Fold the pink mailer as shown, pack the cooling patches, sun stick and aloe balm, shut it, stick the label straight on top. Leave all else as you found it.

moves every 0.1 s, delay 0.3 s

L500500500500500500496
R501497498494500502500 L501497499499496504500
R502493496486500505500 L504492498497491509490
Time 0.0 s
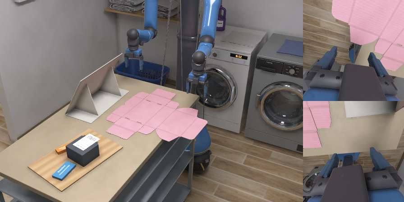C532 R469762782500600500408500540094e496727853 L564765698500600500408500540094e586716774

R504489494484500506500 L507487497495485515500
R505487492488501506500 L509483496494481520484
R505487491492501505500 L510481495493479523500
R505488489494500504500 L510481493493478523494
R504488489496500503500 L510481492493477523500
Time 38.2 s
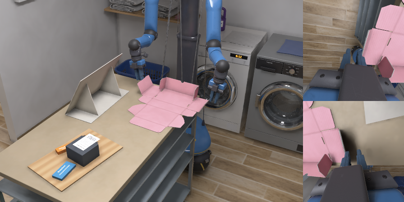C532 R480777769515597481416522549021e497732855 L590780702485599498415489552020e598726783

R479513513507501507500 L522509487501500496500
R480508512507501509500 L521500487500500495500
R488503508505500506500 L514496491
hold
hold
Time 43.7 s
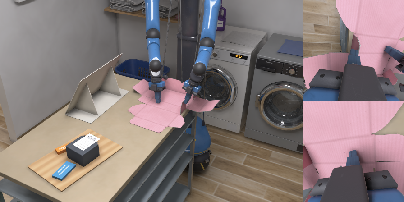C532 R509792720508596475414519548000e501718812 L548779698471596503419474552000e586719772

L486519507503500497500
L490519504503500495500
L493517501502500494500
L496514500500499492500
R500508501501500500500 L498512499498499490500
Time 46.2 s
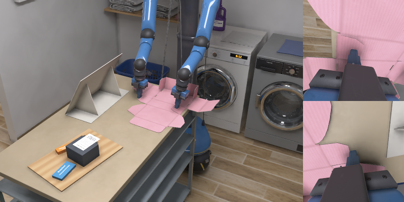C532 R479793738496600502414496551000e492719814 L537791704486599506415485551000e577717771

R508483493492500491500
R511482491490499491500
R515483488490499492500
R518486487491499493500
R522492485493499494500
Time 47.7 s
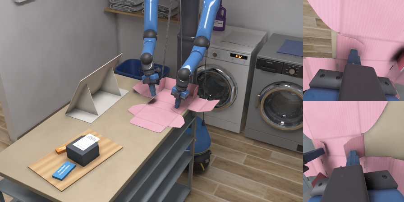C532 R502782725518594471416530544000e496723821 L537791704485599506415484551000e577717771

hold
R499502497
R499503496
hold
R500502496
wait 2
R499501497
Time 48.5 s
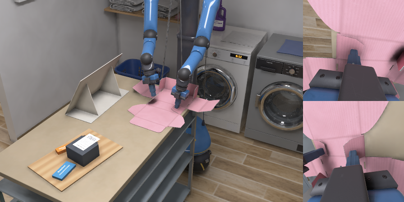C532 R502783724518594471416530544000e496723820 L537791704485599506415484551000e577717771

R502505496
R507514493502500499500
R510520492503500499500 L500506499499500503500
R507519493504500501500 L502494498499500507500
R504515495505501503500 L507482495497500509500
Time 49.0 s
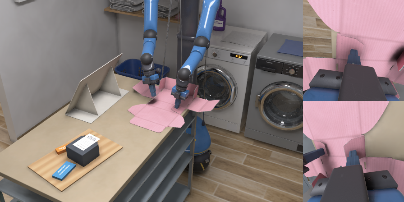C532 R502783724518594470416530544000e496723820 L537791704485599506415484551000e577717771

R503510498506501505500 L513473491494500506500
R502506502505501505500 L520474490494500501500
L526480486495499496500
L530489481495499494500
R500506501501500500500 L531498479495499493500
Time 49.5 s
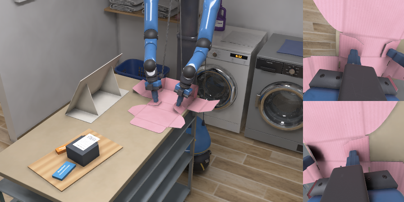C532 R505791720515597478415524547000e498718812 L539784702476597501417479552000e582721776

R499502502499500499500 L525502484496499493500
R498495502496499498500 L512502492
R493485505494499499500
R486476509495500502500 L500499501
R480476514499501505500
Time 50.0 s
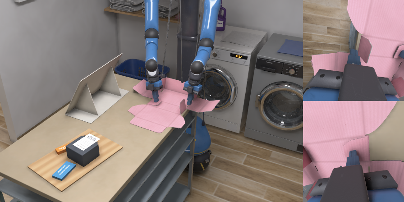C532 R506791721513597479415522548000e499718811 L555779693486599492415492552000e585721775

R474481516503501507500
R470489517506501507500
R468497518507502508500
R475502515506502507500
R487501508
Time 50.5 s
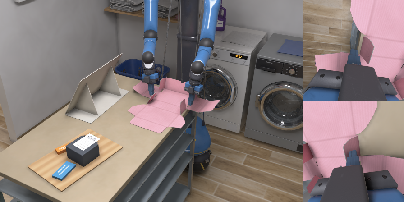C532 R497780726508597475414519547000e497723820 L555779693487599491415493552000e585720774

hold
hold
hold
hold
hold
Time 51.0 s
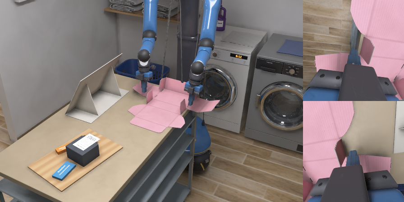C532 R487780732499598483414508550000e495724822 L555779693487599491415493552000e585720774

R501499502
hold
hold
hold
R499499501501490502510 L503488503
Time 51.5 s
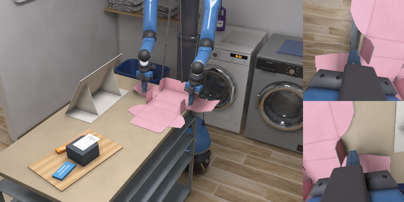C532 R487780733499599483414508550000e495724822 L555779693487599492415493552000e585720774

R498499501502479504526 L504477508500502500510
R497500501503471506500 L497478521499510498509
R497500502504465508540 L489485534497518495518
R497500502504462508528 L483492542497522494500
R498501501503462507532 L481499544497523494524
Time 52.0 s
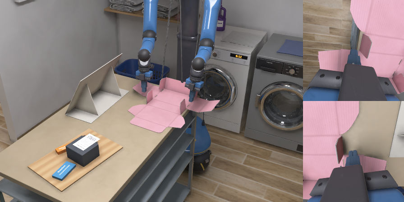C532 R486779733498599485405503530007e495724822 L556773695487599491416494555000e586721776

R500503499503462506500 L480508542499516495500
R503504497503462505524 L480516539502504496500
R505506495504461504500 L481526533505487496500
R507508494504463504515 L484534527507475497500
R510509493503471503500 L488535520506477499500
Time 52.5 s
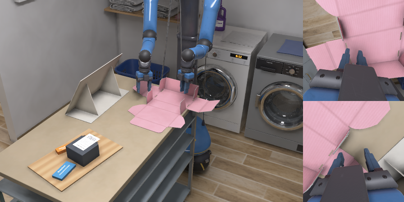C532 R486780733495599488409490459068e495723820 L546772718494599491439504579024e585728792

R513508492502480502504 L492530513504484500500
R511507494501486501500 L495522508502489500500
R509504496500491500500 L497516505501493500500
R511503496500496500500 L498515503501497500500
R512502495 L499514501
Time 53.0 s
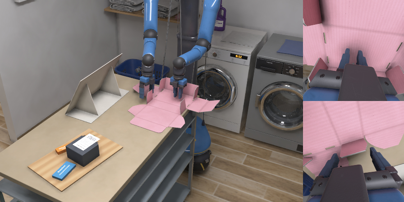C532 R491785729495599491445490417094e497720814 L539789729500600499416500554024e584729797

R509499498 L500511501
R505497502500500500500
R504494505 L500512501
R505490508501500498500
R506486511502500497500
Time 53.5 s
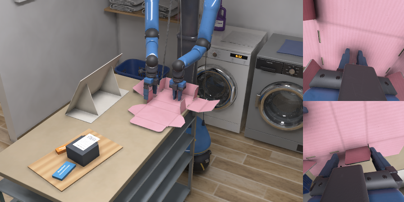C532 R496785728495599491450489414094e499718812 L539793730500600499414500550024e583728796

R508485515504500496500
R510486517505500495500
R510487519506499494500
R511488521507499493500
R512490522507500492500
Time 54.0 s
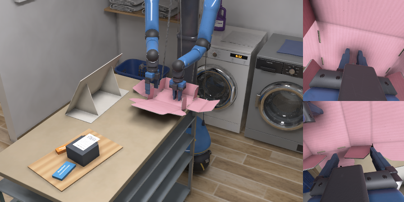C532 R499777733499600492450492414094e499721817 L539793730500600500414500550024e583728796

R513496523507500493500
R512499522506499494500
R511503520504499495500
R509505517502500497500
R507509512501501500500
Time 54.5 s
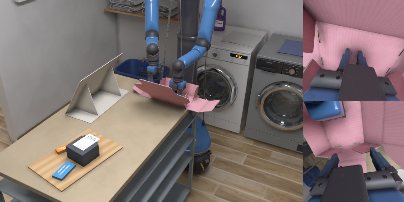C532 R506771744510600500450505413094e499724822 L539793730500600500414500550024e583728796

R504512506500501502500
R501514502501500503500
R499516500503500502479
R498517499504500501500
R498518499505500502460
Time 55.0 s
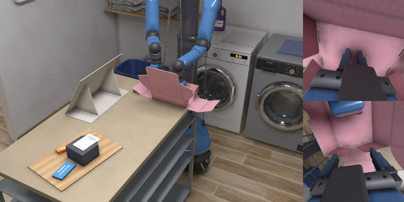C532 R510772751509600498450503413094e500727829 L539793730500600499414500550024e583728796

R498519500504500502460
R499517501504500502472
R499514501503499502500
R499511501503499501507
R499509501503500501500
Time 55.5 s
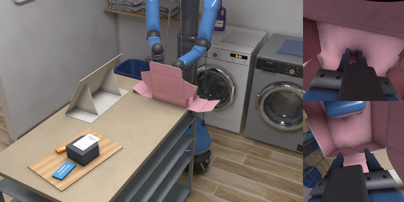C532 R509774750503600498449499414056e501727829 L539793730500600499414500550024e583728796

R499507501
hold
hold
hold
hold
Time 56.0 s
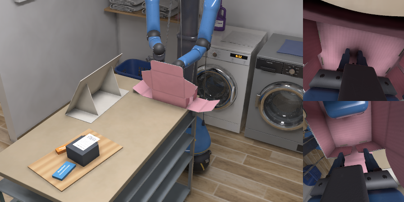C532 R509774750500600499450499414058e502726829 L539793730500600499414500550024e583728796

hold
R499510501502500499493
R499512502502500499488
R499513502
R499514502503500499500
R499513502
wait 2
L501498500498500502500
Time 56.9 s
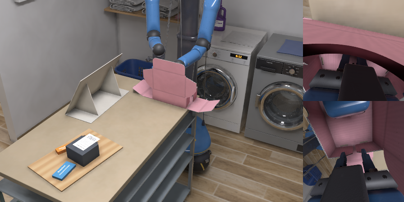C532 R510775750501600500450500413044e502726828 L539793730500600499414500550024e583728796

L502482500496500504500
L502463497495500504500
L504453497496500502500
L510453493497500501500
L519460488498500500506
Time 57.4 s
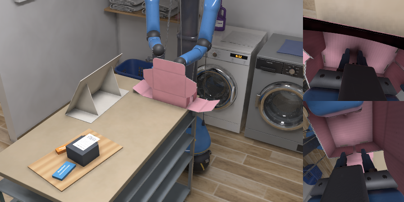C532 R509775750501600501450501413044e502727828 L539787730496600495413499550024e585730799

L531477482498500500500
L542492477497500501510
L547500475496500501500
L546501474497500500510
L546502474498500500500
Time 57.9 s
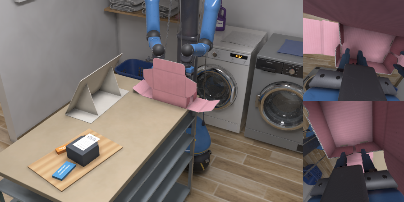C532 R509775750501600500450501413044e502726828 L551767725494599489413500550024e588730799

L545503474498500500497
L545507474500500499500
L545512474502500498490
L543515473504500498500
L541519474505500497490
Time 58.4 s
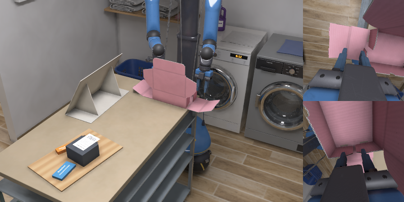C532 R509775750501600500450501413044e502726828 L576768712492599485413501550038e594730797

L537526476505500497500
L530532480505500497500
L518532488504500497500
L507528494503500498500
L501517497
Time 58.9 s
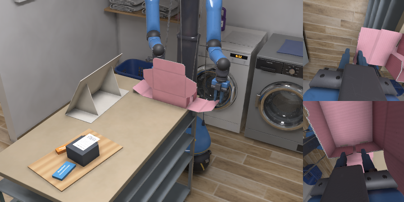C532 R509775750501600500450501413044e502726828 L599779699495600493414500550024e598726783

hold
hold
hold
hold
hold
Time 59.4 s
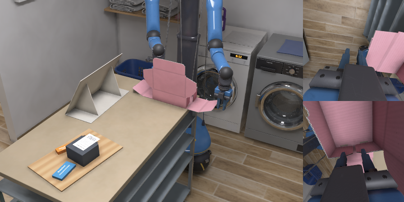C532 R509775750501600500450501413044e502726828 L603789697498600497414499550024e600723777

L499501498
L498502498
hold
L499501498
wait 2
L494502502
L488500504500500500504
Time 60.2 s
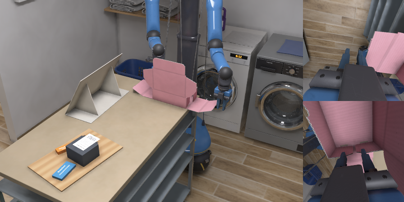C532 R509775750501600500450501413044e502726828 L602789696498600497414500550024e600723777

L487490505501501504500
L489480505501501509512
L489479505502501512500
L489482505503501513512
L487481505502501513500
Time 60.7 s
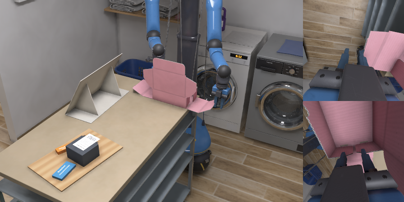C532 R509775750501600500450501413044e502726828 L598786698493600497414496551034e599724779

L484480507501502512512
L481480509500502510500
L479482510500501508504
L476483511500501506500
L473484513500501504500
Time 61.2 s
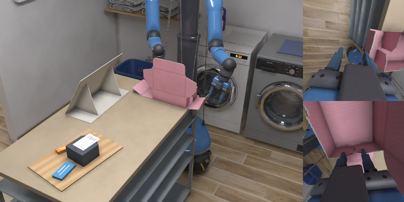C532 R509775750501600500450501413044e502726828 L591774702471596499418475552059e601724781

L468486516
L464489519
L462496520500500501500
L464504519
L469514516502500501500
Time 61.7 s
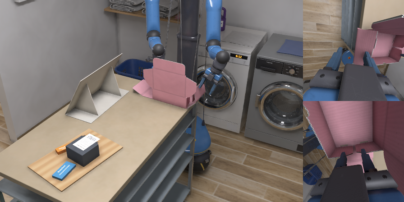C532 R510775750501600500450501413044e502726828 L576765710463593499421470554064e598727787

L474521513503501500500
L483520509504501499500
L489515506504500499500
L490513505503500499500
L489513506502500498497
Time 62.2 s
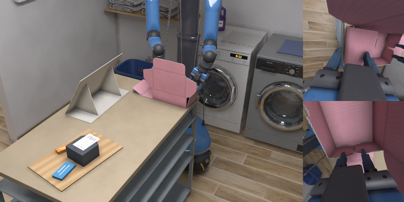C532 R510775750501600500450501413044e502726828 L559769720463593502422468553064e594730796

L492514504500499495500
L496514501497499491489
L500515499495499487500
L500518499494498485487
L502521498492498483500
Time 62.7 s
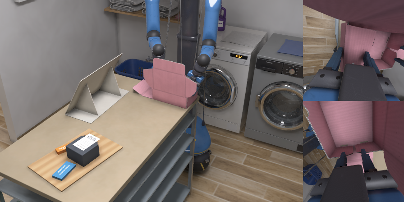C532 R510775750501600500450501413044e502726828 L555776723468595504419471551063e593730797

L503524498492498483494
L507518495491498484500
L508514495492499486490
L507508495493499488490
L505507496494499490490
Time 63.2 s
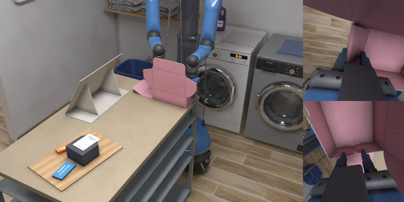C532 R510775750501600501450501413044e502726828 L558784721499599488413505549041e591730800

L505507495496499493490
L505507496498499496490
L504508497500500498490
L503508497501500501490
L502508497502501503490
